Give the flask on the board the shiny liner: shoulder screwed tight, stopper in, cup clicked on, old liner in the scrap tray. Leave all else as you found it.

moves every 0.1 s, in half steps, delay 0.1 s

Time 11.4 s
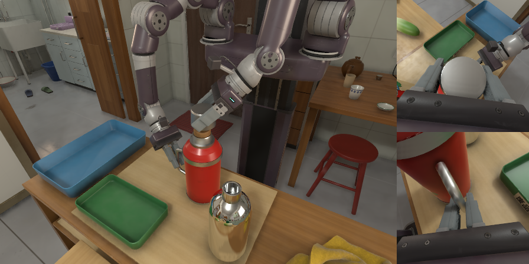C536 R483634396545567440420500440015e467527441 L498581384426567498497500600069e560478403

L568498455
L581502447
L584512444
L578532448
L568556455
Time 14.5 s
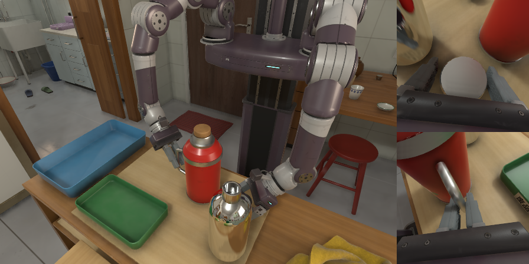C536 R483634396545567440420500440015e466527441 L524650365426567497497500600088e571543374

hold
L501486503
L501472503
L501446503
L501422503500500500482
L500400500
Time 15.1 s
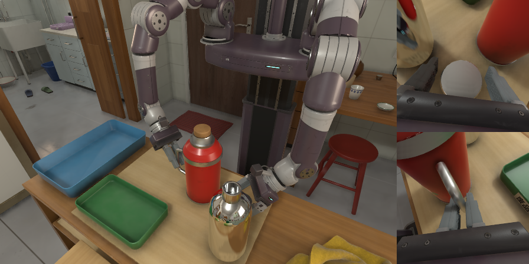C536 R483634396545567440420500440015e466527441 L524642366426567497496500600088e570532374

L500390500
L500388500
L501388503
L501386503
L499386502
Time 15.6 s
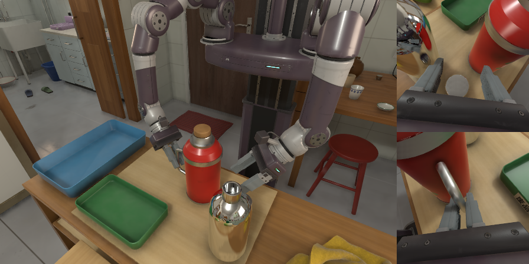C536 R483634396545567440420500440015e467527441 L524611366426567497496501600070e572504378

L494388506
L488390517
L473404535
L456422555
L446448568
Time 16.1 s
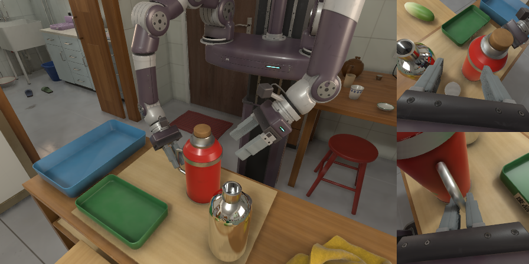C536 R483634396545567440420500440015e467527441 L518585372426567497496500600070e572480393

L444472574
L454488563
L468494544
L484498524
hold
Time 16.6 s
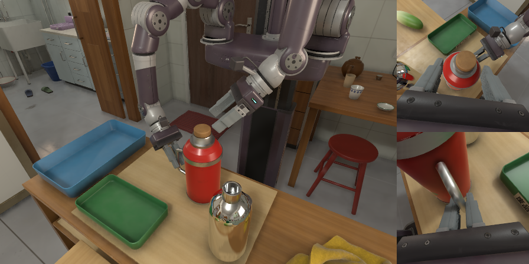C536 R483634396545567440420500440015e467527441 L508581386426567497496500600070e565477403

hold
L493506502
L483516501
L470526501
L464532501
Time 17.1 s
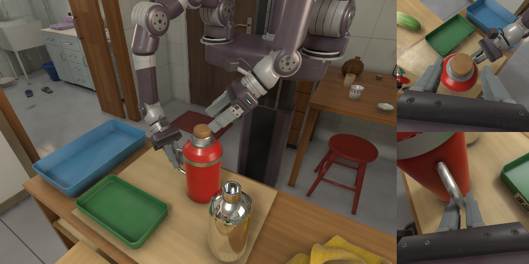C536 R483634396545567440420500440015e467527441 L504585386426567498497500600070e562480402

L468530502
L478520501
L491508501
hold
hold
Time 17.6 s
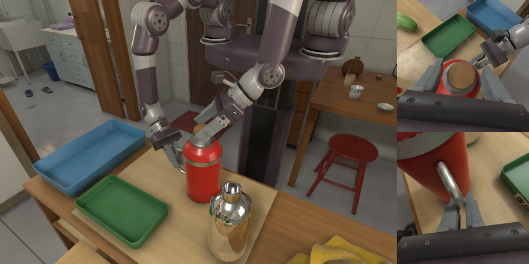C536 R483634396545567440420500440015e467527441 L498590386426567498497500600070e557485401

L502498501500500500460
L502500501500500500460
L502500501500500500460
L503500503500500500490
L503500503500500500490
L503500503500500500490
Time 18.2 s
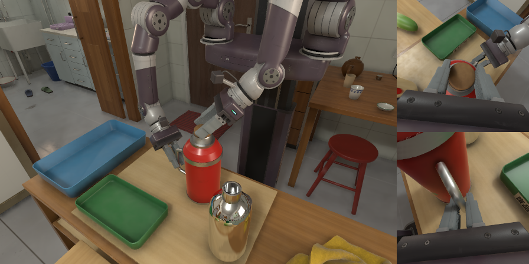C536 R483634396545567440420500440015e467527441 L498589386426567497497500600045e557485401

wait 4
L503492503
L503486503
L502480501
L502480501
L502480501
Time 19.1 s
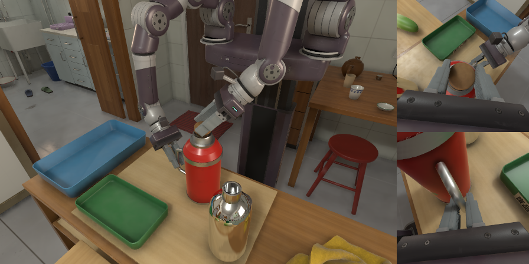C536 R483634396545567440420500440015e467527441 L498586386426567497496500600045e558482403

L502478501
L502474501
L502472501
L502472501
L502476501
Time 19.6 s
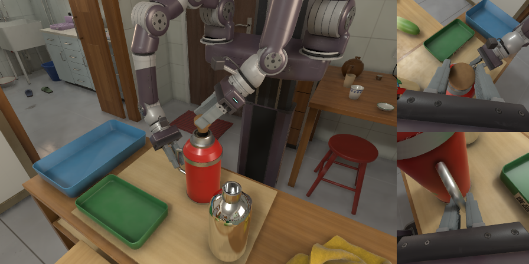C536 R483634396545567440420500440015e467527441 L498580386426567497496500600045e561477405

L501484503
hold
hold
hold
L519498500
L538498500
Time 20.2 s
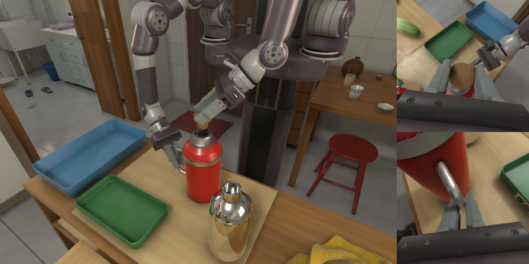C536 R483634396545567440420500440015e467527441 L499578386426567497497500600045e562476406

L564498498
L583498498
L598498497
L606504497
L604518497
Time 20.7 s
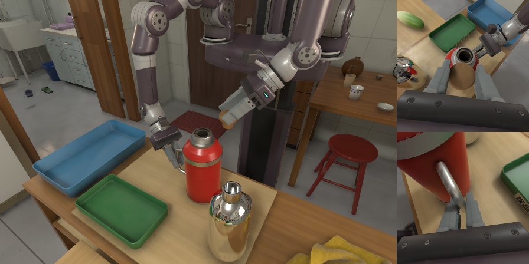C536 R483634396545567440420500440015e467527441 L524579384425566497496500600045e575473402

L598536497e549524447
L575564497e531554432
L551588498
L527602501
L512606502
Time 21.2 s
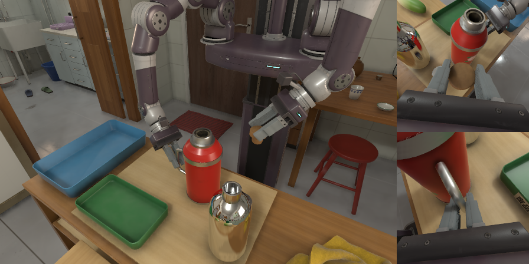C536 R483634396545567440420500440015e466527441 L538599383425566498497500600045e582489386

L503606503
L503608505
L503606503
L503606503501498498500
L501604503
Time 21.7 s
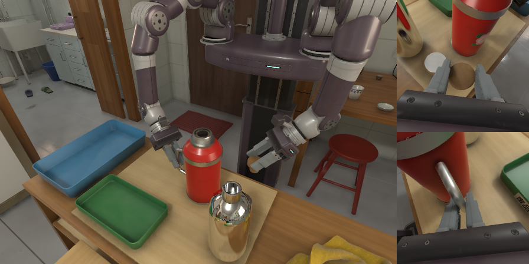C536 R483634396545567440420500440015e466527441 L538628383425567498497499600045e580518377

L501596503
L502578501
L502556501
L501536503
L501524503
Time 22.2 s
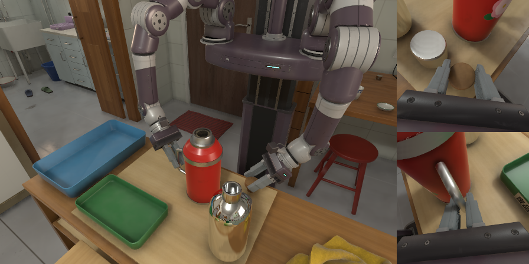C536 R483634396545567441420500440015e466527441 L538644383426567497496500600045e580537377

hold
L502506501500500500500
hold
hold
L502500501500500500500
hold
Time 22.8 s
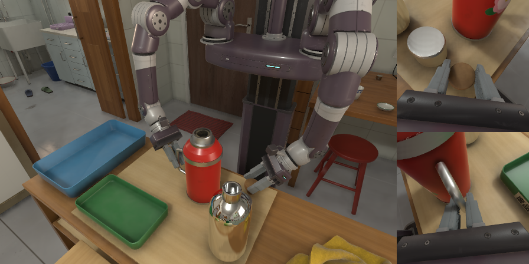C536 R483634396545566440420500440015e467528441 L538644384425566497496500600045e580538377

hold
hold
L502498501
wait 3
L501498503500500500525
hold
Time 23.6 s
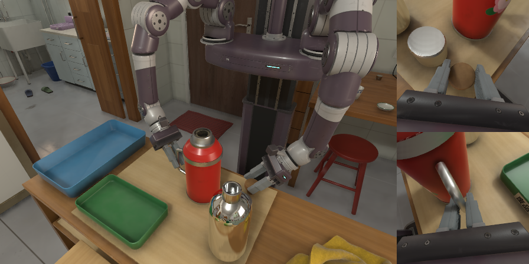C536 R483634396545567441420500440015e466527441 L538644383425566497496500600054e580538377

hold
hold
hold
L502488501
L500472500
L499450502499508496500
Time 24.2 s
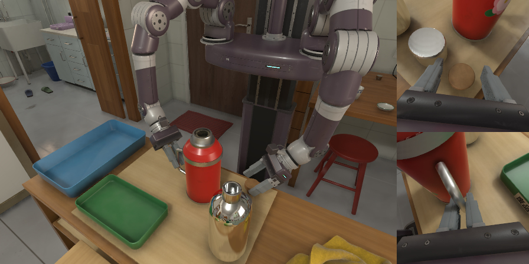C536 R483634396545567440420500440015e466527441 L538642383425567497496500600070e580535377

L500430506496522488500
L497416508492540480500
L497412509488560473500
L497408509485576468500
L497404508482586466500
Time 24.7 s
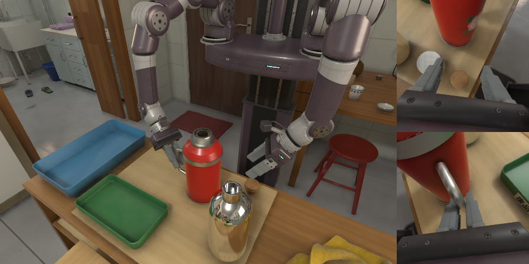C536 R483634396545567440420500440015e467527441 L537618386447582521544506589070e573506380

L496408505478592470500
L491418503476598477504
L485430501475602487500
L481438500473606493500
L479444499473608499500
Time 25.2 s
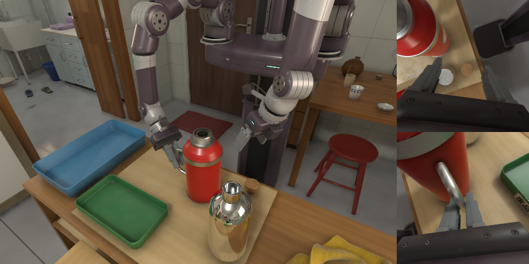C536 R483634396545567440420500440015e467527441 L534599386485595529598510518074e561483391

L475450498473610504500
L472456497475610506500
L470460496477610507500
L469464498480610508500
L469468498483610507500
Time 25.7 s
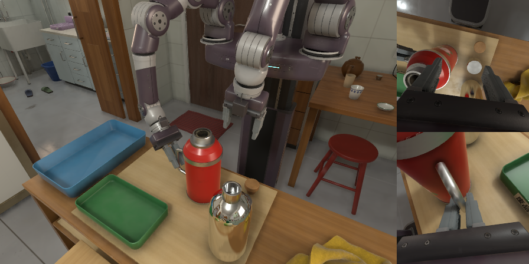C536 R483634396545567440420500440015e467527441 L526589386501599515572510432074e556475403

L469476498485610506500
L469480498489612507500
L471486499493612508500
L471488499493612508500
L470492501496612507500
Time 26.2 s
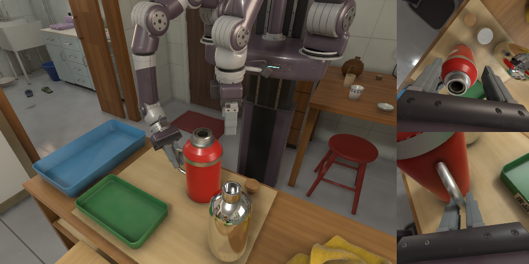C536 R483634396545567440420500440015e467527441 L518585385503600503478503403074e553474409

L470496503496612505500
L470500503499612504500
L470502503499612502500
L470502501499612502500
L472504503501612503500
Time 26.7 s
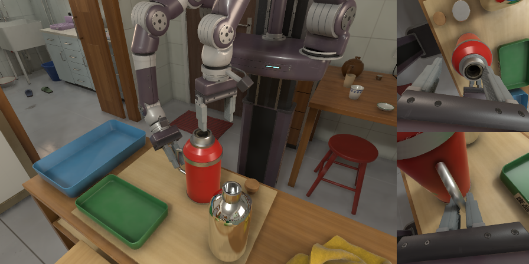C536 R483634396545567440420500440015e467527441 L509585385501600500405501469074e549476410

L473506504501610503500
L474506502500606500500
L478504501500594500500
L482504503500578500500
L487502502499556502500
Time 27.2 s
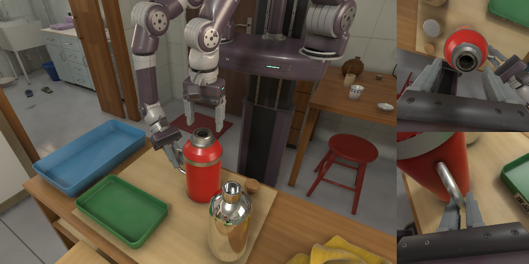C536 R483634396545567440420500440015e467527441 L502587386501600500419501559074e545480410

L493502502499536502500
L497500501499520502500
hold
hold
hold
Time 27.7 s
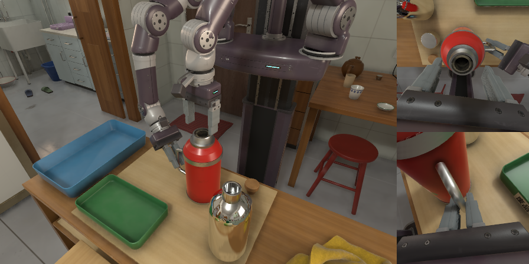C536 R483634396545567440420500440015e467527441 L501587386500600500427500569074e544481410

L504508501
L505518504
L505532504
L507540504500502500500
L505536504
L503522503
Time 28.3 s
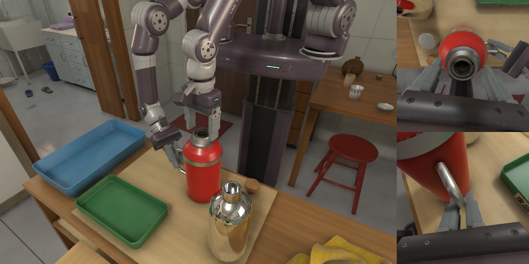C536 R483634396545567440420500440015e467527441 L502595386500600500428500569074e542485409

L503510503
hold
hold
L502498501500500500460
L502498501500500500460
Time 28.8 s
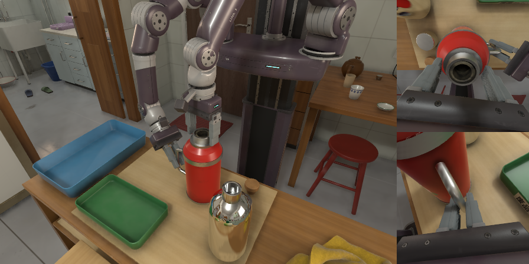C536 R483634396545567440420500440015e467527441 L502597386500600500428500569063e541486409

L504498501500500500460
L504498501500500500490
L502498501500500500490
L502498501500500500490
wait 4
L502498501500480500500
L502498501500458500500
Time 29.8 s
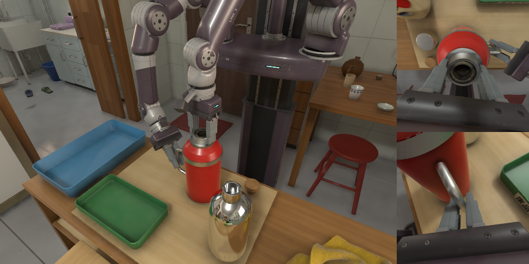C536 R483634396545567440420500440015e467527441 L502597386500600500427500569054e541486409

L502498501500432500500
L504498501500412500500
L504498501500398500500
L504498501500390500500
L504498501500388500500
